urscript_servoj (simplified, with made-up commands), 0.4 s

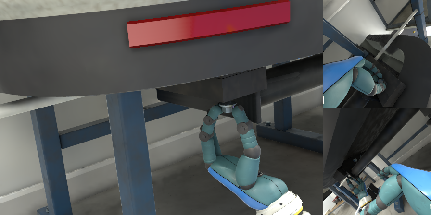R joints -26 18 -35 123 85 -15 6, 346 46 98, 12 99 0, 99 -12 0, 96, tips 15 -12 123, 21 106 124, 4 106 125. L joints 0 28 -36 89 49 80 137, 451 246 176, 0 1 100, -98 -21 0, 16, tips 17 -31 124, 23 -61 125, 6 -62 125. Torso joints 109. Base. Camera 8 667 363, 79 -56 -27, -60 -80 -11
right: servoj([-0.4499, 0.3094, -0.6037, 2.1417, 1.4812, -0.2673, 0.1132])
right: rq_move(0)
right: set_thumb([0.015, -0.012, 0.123])
right: set_index([0.021, 0.106, 0.124])
right: set_middle([0.004, 0.106, 0.125])
left: servoj([0.0023, 0.4881, -0.6336, 1.5607, 0.8574, 1.3953, 2.3876])
left: rq_move(212)
left: set_thumb([0.017, -0.031, 0.124])
left: set_index([0.023, -0.061, 0.125])
left: set_middle([0.006, -0.062, 0.125])
set_torso([0.109])
set_base([0.000, 0.000, 0.0000])

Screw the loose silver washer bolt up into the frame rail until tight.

right: servoj([-0.4502, 0.3094, -0.6037, 2.1423, 1.4792, -0.2672, 0.1147])
right: set_index([0.021, 0.106, 0.125])
left: servoj([0.0573, 0.7114, -0.7722, 1.5806, 0.7968, 1.3786, 2.8372])
left: rq_move(255)
left: set_thumb([0.016, -0.046, 0.120])
left: set_index([0.022, -0.055, 0.124])
left: set_middle([0.006, -0.056, 0.123])
set_base([0.000, 0.000, 0.0002])
